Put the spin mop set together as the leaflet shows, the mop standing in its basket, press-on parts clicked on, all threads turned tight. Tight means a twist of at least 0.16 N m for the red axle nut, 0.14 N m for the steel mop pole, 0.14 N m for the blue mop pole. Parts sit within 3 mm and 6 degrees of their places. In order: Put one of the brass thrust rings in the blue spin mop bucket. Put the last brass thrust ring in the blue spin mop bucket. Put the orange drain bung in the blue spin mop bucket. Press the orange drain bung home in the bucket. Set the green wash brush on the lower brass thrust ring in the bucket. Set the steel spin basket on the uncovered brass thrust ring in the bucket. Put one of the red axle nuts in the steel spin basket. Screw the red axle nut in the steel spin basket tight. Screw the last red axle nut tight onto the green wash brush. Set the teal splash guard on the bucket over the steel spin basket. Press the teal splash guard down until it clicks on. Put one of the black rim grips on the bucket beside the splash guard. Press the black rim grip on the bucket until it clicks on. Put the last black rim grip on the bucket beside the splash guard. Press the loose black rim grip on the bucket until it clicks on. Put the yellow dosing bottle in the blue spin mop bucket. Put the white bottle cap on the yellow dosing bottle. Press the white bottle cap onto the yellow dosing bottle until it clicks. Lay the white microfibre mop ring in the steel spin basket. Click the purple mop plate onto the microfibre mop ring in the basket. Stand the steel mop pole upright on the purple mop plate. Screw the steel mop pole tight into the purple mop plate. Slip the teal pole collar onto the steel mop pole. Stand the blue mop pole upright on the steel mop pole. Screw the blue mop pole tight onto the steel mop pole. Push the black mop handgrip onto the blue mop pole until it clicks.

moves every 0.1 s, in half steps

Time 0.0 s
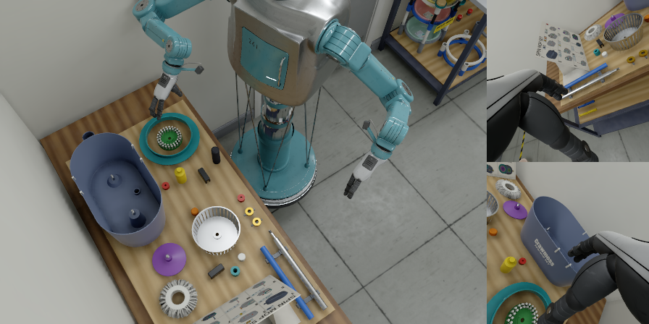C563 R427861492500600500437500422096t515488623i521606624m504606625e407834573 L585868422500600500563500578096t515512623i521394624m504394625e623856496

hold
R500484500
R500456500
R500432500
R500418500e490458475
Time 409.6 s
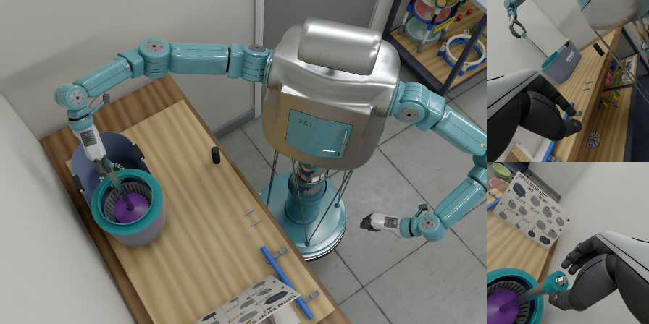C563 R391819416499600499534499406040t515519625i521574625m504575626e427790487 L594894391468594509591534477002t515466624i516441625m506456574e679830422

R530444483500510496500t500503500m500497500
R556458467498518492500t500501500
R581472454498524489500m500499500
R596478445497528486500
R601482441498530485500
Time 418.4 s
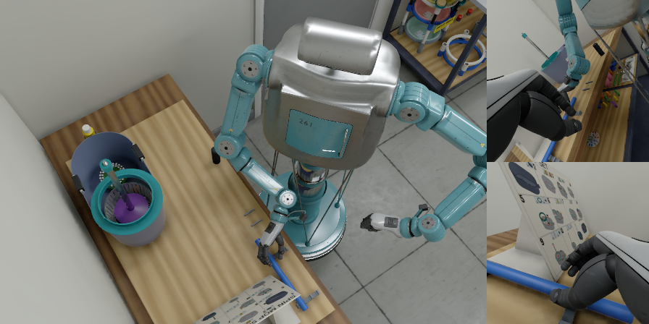C563 R519930373517574435420472447034t515522625i521571625m504571625e480870460 L594894391468594509591533477002t515466624i516441625m506456574e679830422

R534502458496500507500e554500468
R521500475
hold
hold
hold
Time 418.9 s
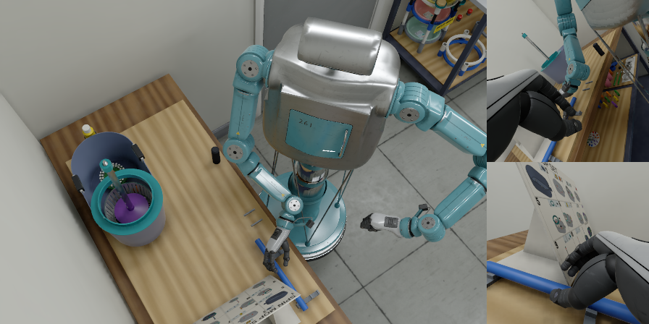C563 R523930368515573434421469448034t515522625i521571625m504571625e488870455 L594894391468594509591534477002t515466624i516441625m506456574e679830422

hold
hold
hold
R499502502
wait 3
R497512498
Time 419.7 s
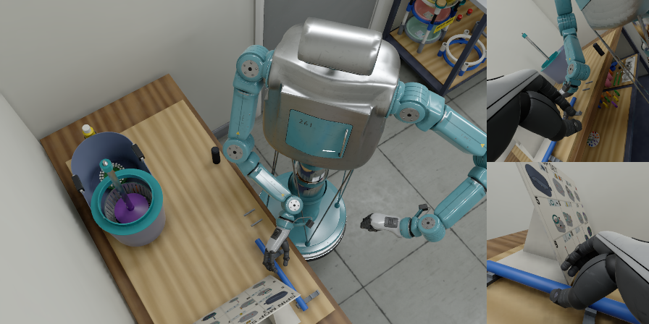C563 R523931369516573434421469447034t515522625i521571625m504571625e488870456 L594894391468594509591534477002t515466624i516441625m506456574e679830422

R495526497
R495532497
R496528495
R497516498
R498506499
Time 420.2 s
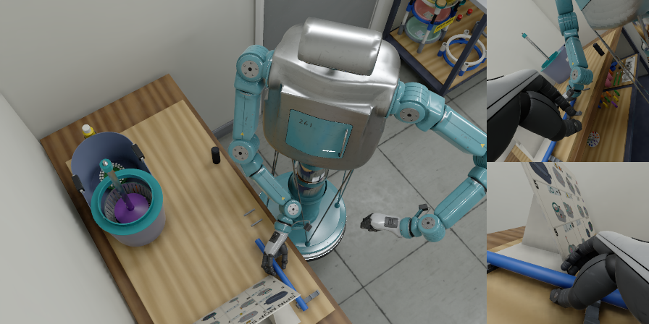C563 R522937368516573434421469447034t515522625i521571625m504571625e492870455 L594894391468594509591534477002t515466624i516441625m506456574e679830422

hold
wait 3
Rt500506500i500495500m500495500
hold
Ri500495500m500495500
Rt500505500i500494500m500495500
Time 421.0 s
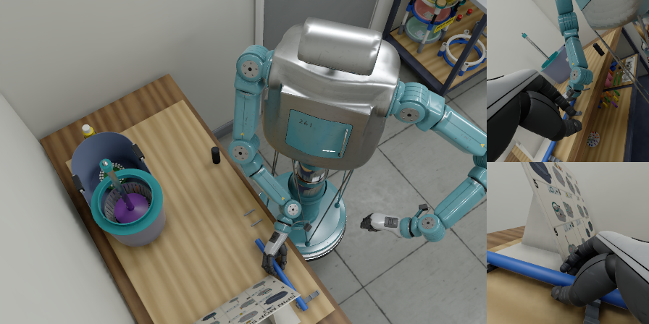C563 R521937368515573434421469447024t515527625i521566625m504567625e492870455 L594894391468594509591534477002t515466624i516441625m506456574e679830422

Rt500505500i500495500m500495500
Ri500494500m500495500
Rt500499500i500499500m500495500
Rm500495500
Rt500508498i500494498m500499499
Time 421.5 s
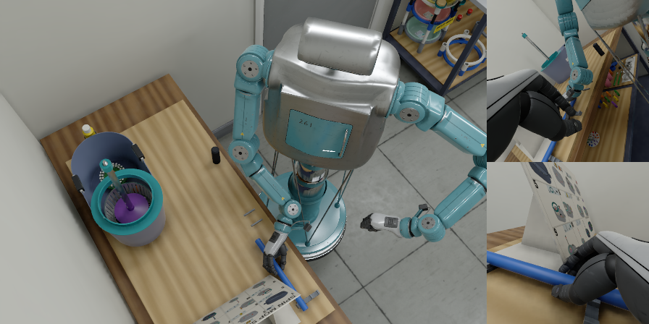C563 R521937368515573434421469448018t515528625i521563626m504560626e492870455 L594894391468594509591534477002t515466624i516441625m506456574e679830422

Rt501516495i500490497m500498498
hold
Rt501514496
hold
Rm500497499
Rt501514496i499490497
hold
Rt501515496
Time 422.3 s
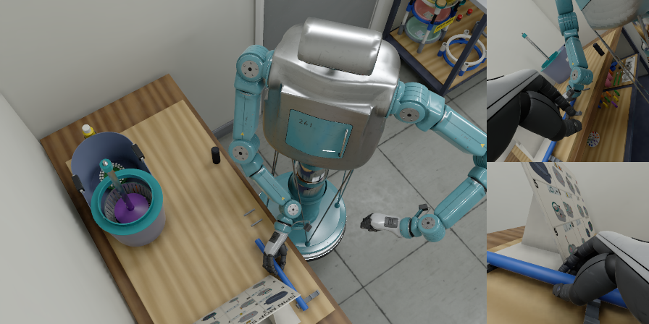C563 R521937368515573434421469448016t515531624i521562626m504561625e492870455 L594894391468594509591534477002t515466624i516441625m506456574e679830422

R500486500i499489497
R500462500m501496499
R497444505t502515495m501496498
R493436512502500504500t502516495i500488496e447490505
R480432528510498511500t501517494i500487495m500496498e436484507
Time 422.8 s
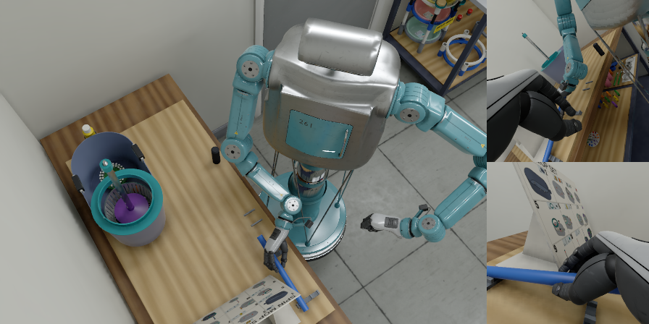C563 R522927368515574434421469447015t516531624i521562626m505560625e485869456 L595894390468594509591534477002t515466624i516441625m506456574e679830422

R470424547517494518500e422480515
R459418557520490525500t501517495e414474519
R445420560521486527500e407466519
R429424552519482526500e401452522
R416430544516476527500e394436530
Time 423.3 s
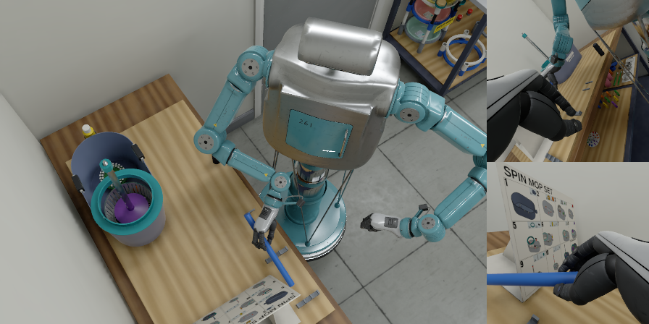C563 R508907383504586449434464434014t514531624i522561626m504560625e461861461 L594894391468594509591534477002t515466624i516441625m506456574e679830422

R405436534514470526500e392422540
R399442528513470525500t504518495e397414551
R395448523510470525500e410410556
R393452520508472529500e424410561
R392460514508476531500e441416560
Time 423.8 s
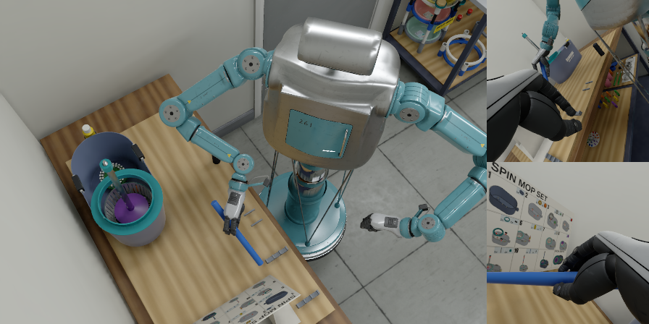C563 R481892390495591458465459416014t515532625i522562626m504560625e436838474 L594894391468594509591534477002t515466624i516441625m506456574e679830422

R393466508506480532500e459428557
R404476506505484529500
R422484503503488525500
R450490501501494517500
R477496499502498508500
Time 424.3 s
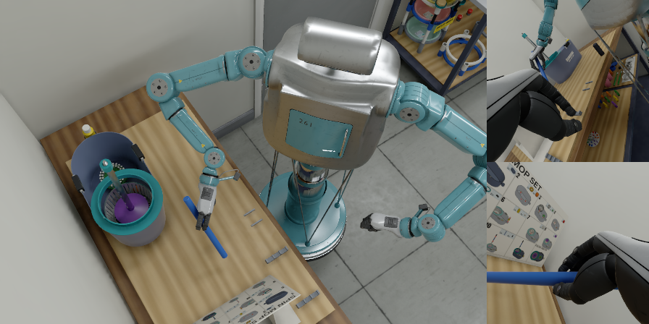C563 R458886392478589460487456411014t515532625i522562626m504560625e429825486 L594894391468594509591534477002t515466624i516441625m506456574e679830422

R494498498501500503500
hold
hold
R502498501 L500498500
R500490500e501498506 L500492500e501496503
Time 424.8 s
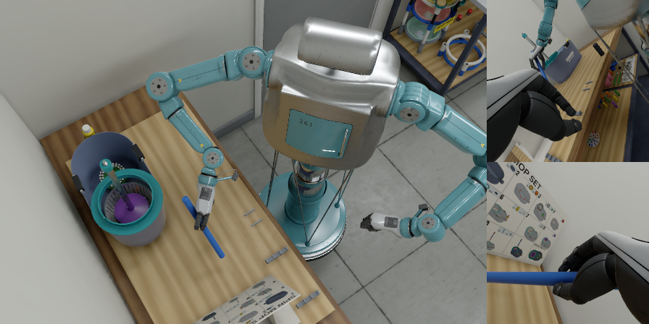C563 R457886392477589460487457411014t515532625i522562626m504560625e428825486 L594894391468594509591534477002t515466624i516441625m506456574e679830422

R500482500e504494509 L500482500e498492506
R500474500e505488510 L500474500e499486509
R502466501t504517494i498487495e505480510 L500466500e497478508
R502458501e504474512 L500458500e499470509
R500450500e504470512 L500452500e499466509
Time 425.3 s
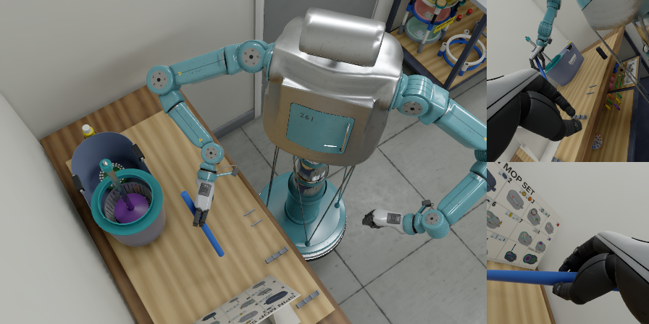C563 R457876392477589460487457411014t516532624i521562625m504560625e430821489 L594884391468594509591534477002t515466624i516441625m506456574e679825424

R500448500e504466512 L500448500e500464507
R500450500e504464509 L500450500e500464507
R500456500e503466507 L500456500e498466506
R500462500e504468505 L500464500e498468506
R500462500e504468505 L500462500e498468506
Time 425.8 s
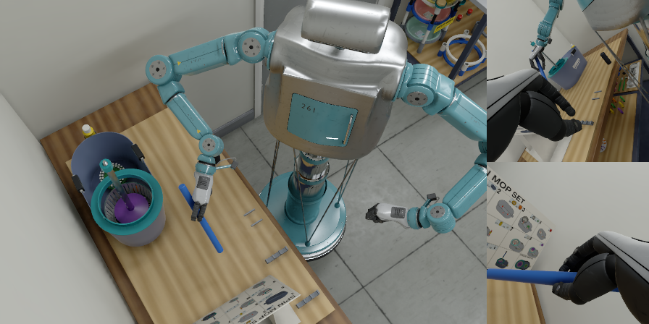C563 R457864392477589460487457411014t516532624i521562625m504560624e431811491 L594872391468594509591534477002t515466624i516441625m506456574e678816426

R500458500e504466505 L500458500e498466506
R500456500e504466505 L500456500e500464504
R502460501e504466505 L500460500e500466504
R500462500e504468505 L500462500e498466503
R500462500e504466505 L500462500e497466505
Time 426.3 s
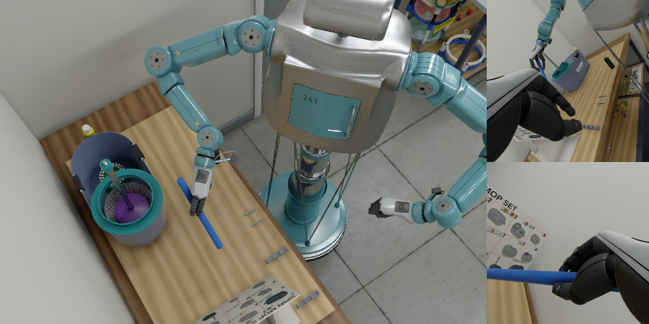C563 R457853392477589460487457411014t516532624i521562625m504560624e432802492 L594861391468594509591534477002t515466624i516441625m506456574e678807427

R500458500e504464505 L500458500e497464505
R500454500e504462505 L500456500e498462503
R500454500e502462504 L500454500e500462504
R500458500t501517494i500486495m500498499e502466504 L500458500e500464504
R500458500e504468505 L500460500e500466504
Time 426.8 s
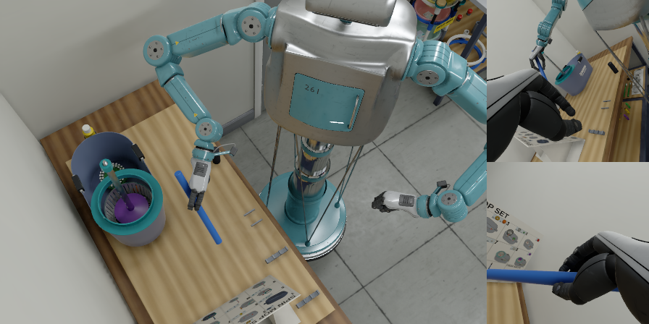C563 R457841392477589460487457411014t516532624i521562625m504560625e433793493 L594849391468594509591534477002t515466624i516441625m506456574e677797428

R500460500e504468505 L500462500e498466503
R501460498e503466502 L500460500e497466505
R500458500e504464505 L500458500e497464505
R500456500e504464505 L500456500e498462503
R500456500e504466505 L500456500e498464503
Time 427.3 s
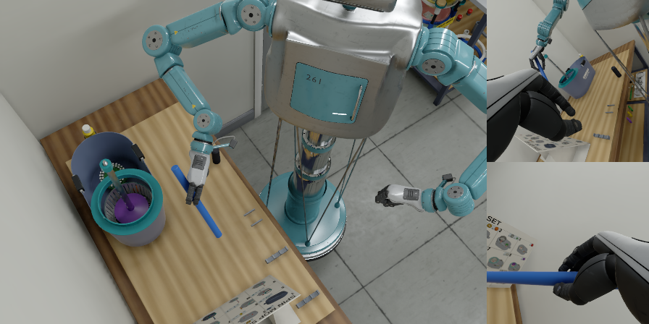C563 R457830392477589460487457411014t515532624i522562625m504560625e434783495 L594838391468594509591534477002t515466624i516441625m506456574e677787429

R500458500e504468505 L500456500e497466505
R500458500e506468506 L500458500e497466505
R500458500e506468506 L500460500e497466505
R500462500e507472507 L500464500e496468507
R500468500e509476508 L500470500e493472507
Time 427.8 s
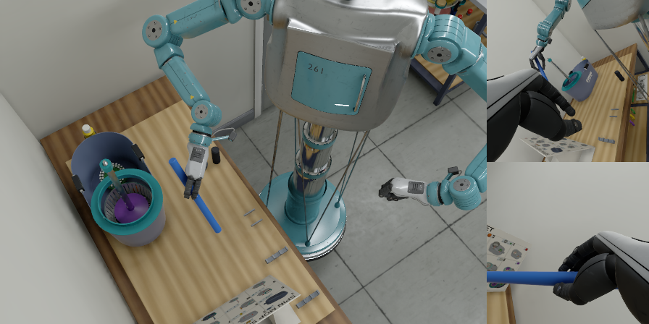C563 R457819392477589460487457411014t515532624i522562625m504560625e435775496 L594827391468594509591534477002t515466624i516441625m506456574e676778430

R500476500e509484508 L500476500e494482506
R502486501t504517495m500497499e507498507 L500486500e496494507
Re506506506 Le498502503
R500498500
hold
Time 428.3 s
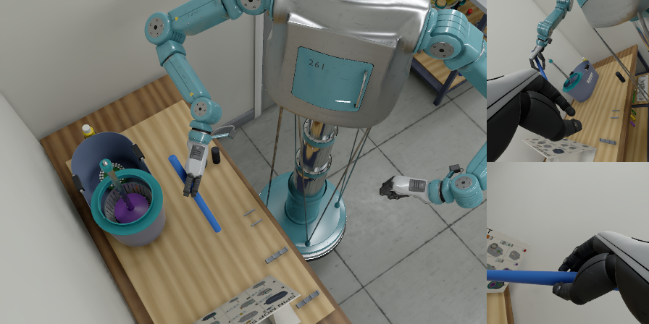C563 R457817392477589460487457411014t516532624i522562625m504560625e437774497 L594825391468594509591534477002t515466624i516441625m506456574e675776432

hold
R479480508506506506500
R455460514511514512500
R436442519516522515500
R424434523522526518500
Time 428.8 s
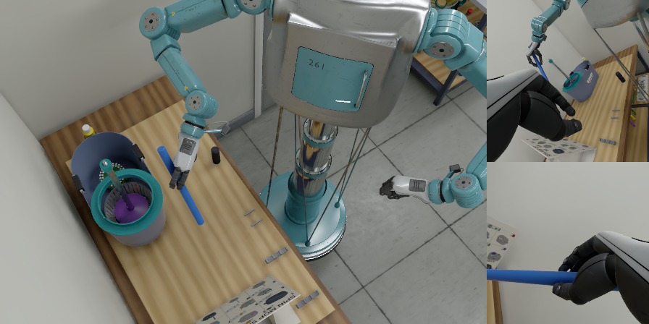C563 R446808395465589472480464409014t516532624i522562625m504560625e434769497 L594825391468594509591534477002t515466624i516441625m506456574e675776431

R415428526525528521500
R411428529525530521500
R411430529523532519500
R410430530524532518500
R410430530527532517500
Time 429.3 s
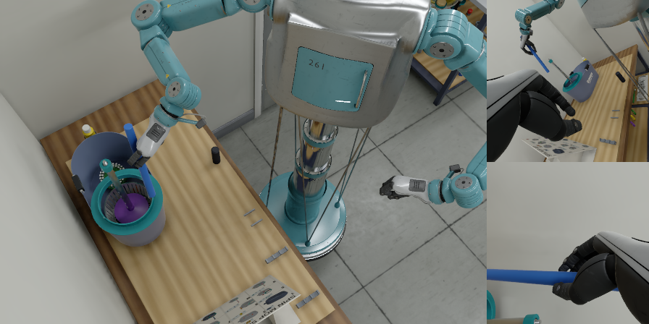C563 R421789405447584505459479411014t516532624i522562625m504560625e431760493 L594825391468594509591534477002t515466624i516441625m506456574e675776431

R411430529527532517500
R415428526528528515500
R416422525528524515500
R420422522529520514500
R428434521529516514500
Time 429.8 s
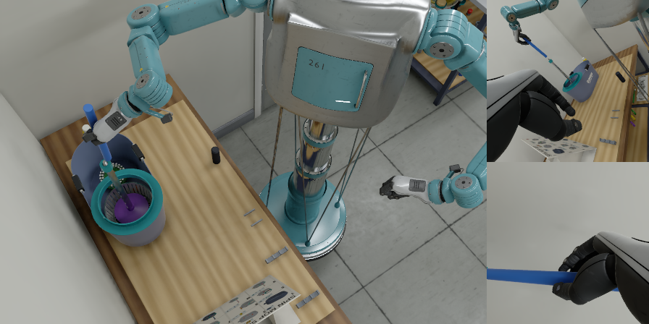C563 R399769413441571538442495419014t516532624i522562625m504560625e430754484 L594825391468594509591534477002t515466624i516441625m506456574e675776431

R444476517524512511500
R463516510515508507500
R481522504507504504500
hold
Rt501517494i498485495
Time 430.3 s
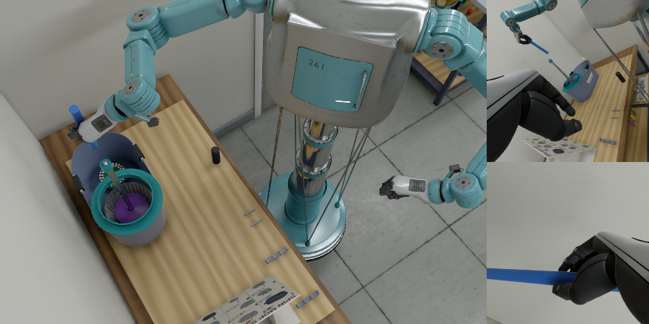C563 R392770415440564548437500422014t516532624i522562625m504560625e430753481 L594825391468594509591534477002t515466624i516441625m506456574e675776431

hold
hold
hold
R499500502495500497500e496492510
R498502503488500493500
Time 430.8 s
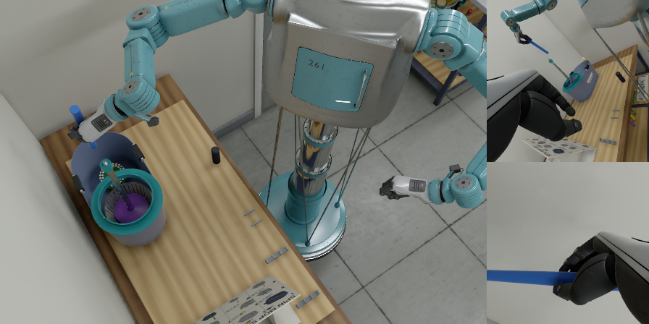C563 R391770415441566546437499422014t515532624i520562626m504560625e430753482 L594825390468594509591534477002t515466624i516441625m506456574e675776431

R500500504483500489500
R500502504484500488500
R498502503484500488500
R499502502485500490500
R498500503486500491500
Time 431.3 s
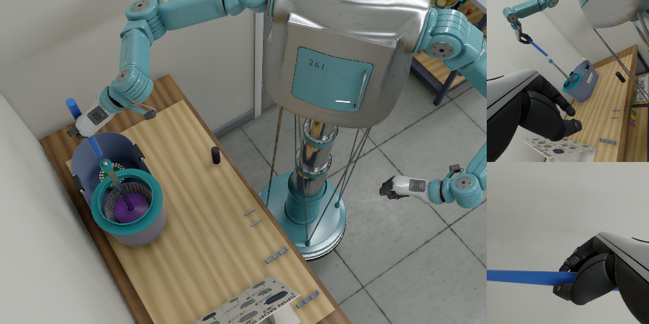C563 R391771416449578536437494422014t515532624i520562626m504560625e429752487 L594825391468594509591534477002t515466624i516441625m506456574e675776431

R498500503488500493500
R499500502490500494500
hold
R500500500
R500500500498500499500
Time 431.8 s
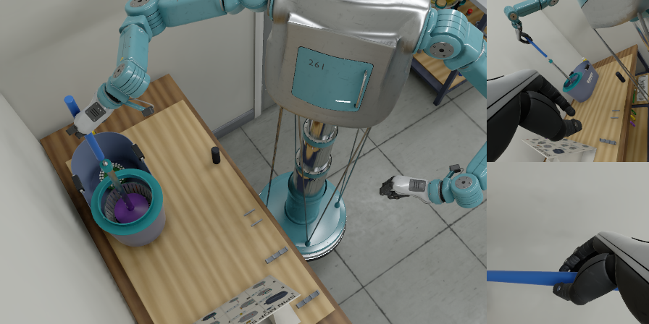C563 R391771416452582531437492423014t515532624i520562626m504560625e428751490 L594825391468594509591534477002t515466624i516441625m506456574e675776431

hold
hold
hold
hold
R502512501501500498500
R501524503499500497500
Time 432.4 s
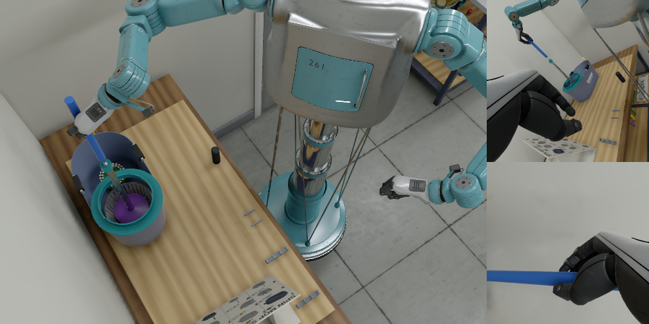C563 R392773416453582531437493423014t515532624i520562626m504560625e428751490 L594825391468594509591534477002t515466624i516441625m506456574e675776431

R499526502
R500520500
R500518500
R500518500
hold
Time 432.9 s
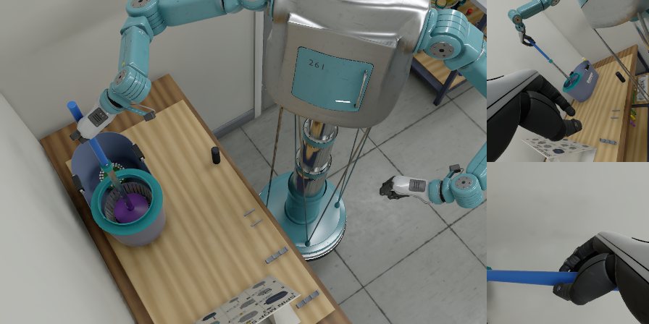C563 R391779416453583531437493423014t515532624i520562626m504560625e428752492 L594825391468594509591534477002t515466624i516441625m506456574e675776431

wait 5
R503496499
hold
hold
R500498500 L502500501
Rt501516495
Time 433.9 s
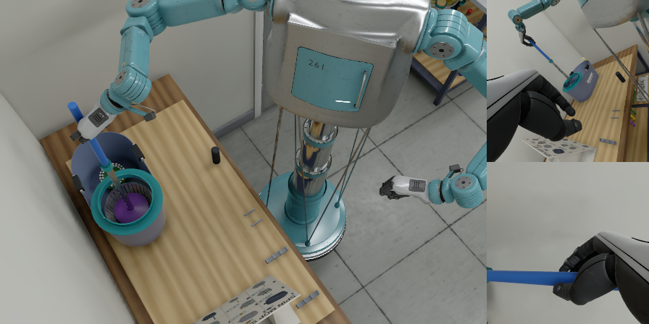C563 R391778416453583531437492423014t515532624i520562626m504560625e428752492 L594825391468594509591534477002t515466624i516441625m506456574e675776432

hold
hold
Rt501509498i500491498m500499500
Rt500501500i500499500m500499500
Rt500499500i500501500m500501500
